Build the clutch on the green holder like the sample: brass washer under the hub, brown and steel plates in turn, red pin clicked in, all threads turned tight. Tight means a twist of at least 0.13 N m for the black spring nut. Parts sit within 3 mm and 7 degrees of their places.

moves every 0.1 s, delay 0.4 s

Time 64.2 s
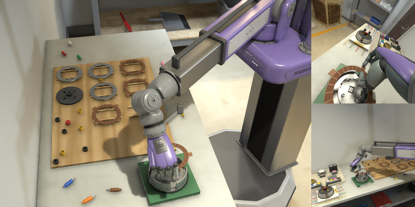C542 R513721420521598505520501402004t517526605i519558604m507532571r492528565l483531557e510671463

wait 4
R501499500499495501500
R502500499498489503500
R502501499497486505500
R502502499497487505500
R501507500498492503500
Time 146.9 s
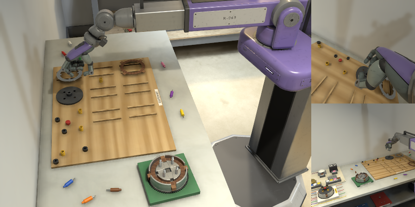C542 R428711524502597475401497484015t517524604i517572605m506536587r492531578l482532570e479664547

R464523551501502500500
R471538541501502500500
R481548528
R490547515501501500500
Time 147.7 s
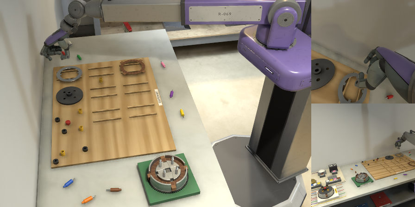C542 R400725564503597477401500488015t517524604i517572605m506536587r492531578l482532570e451675579

hold
hold
hold
R501499500
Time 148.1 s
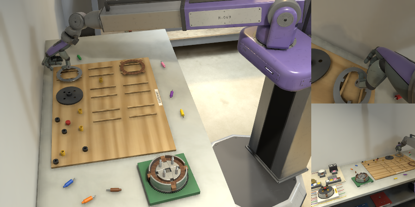C542 R398737565503597478401500489015t517524604i517572605m506536587r492531578l482532570e449685580

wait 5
R502498499
hold
hold
hold
R501500500
R501502500
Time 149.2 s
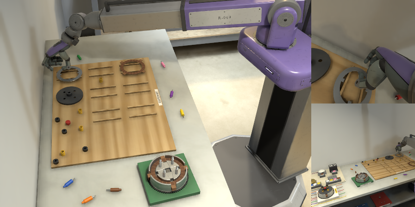C542 R399737565503598478401500489015t517524604i517572605m506536587r492531578l482532570e449685580

R501504500500501500500
R501505500
R501505500
R501505500
R502505500
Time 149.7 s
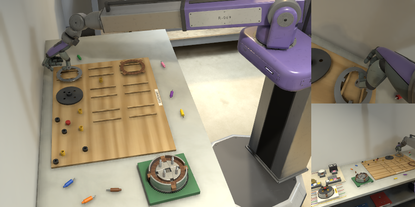C542 R399738565503598478401500489015t517524604i517572605m506536587r492531578l482532570e449686579

R502505500
R501505500
R500505500
R501505500
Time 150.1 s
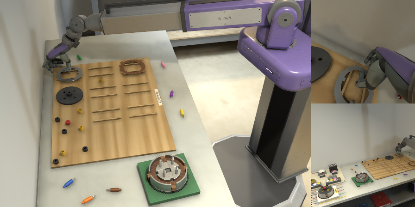C542 R399740565502598478401500490015t517524604i517572605m506536587r492531578l482532570e449688579

R501505500
hold
hold
hold
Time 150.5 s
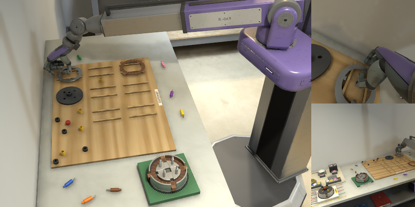C542 R399743565502598478401500490015t517524604i517572605m506536587r492531578l482532570e450690579

Rt501502500i500497500
Rt501505500i500495500
Ri500495500
Rt500504500i500495500
Ri501495499
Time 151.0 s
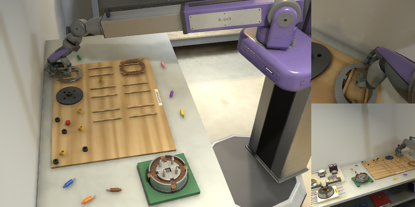C542 R399744565502598478401500490015t517524604i517572605m506536587r492531578l482532570e450691579

Rt500502500i501495499
Rt500502500i501495499
Rt500503500i501495499
Rt500499499i500499499
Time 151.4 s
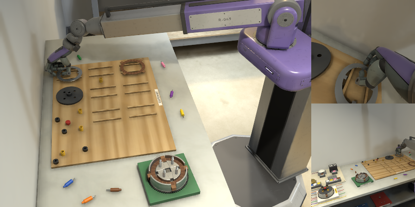C542 R399744565502598478401500490007t518529604i518565605m506536587r492531578l482532570e450691579

Rt500502498i500497498m500499498r500499498l500500499
Rt500503498m500498496r500499496l501499496
Rt501504499i501496499m500498496
Ri501496499m500498496r500499496l502499496
R501500500t500503499m500498496r500499496l501499496
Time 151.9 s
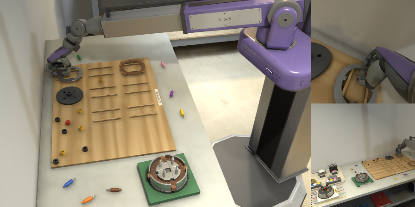C542 R399744565502598478401500490004t517530604i519561604m506536587r492531578l482532570e449691579

Rm500498496r500499496
Ri500497499m500499496r500499496l501500497
Rr500499496
hold
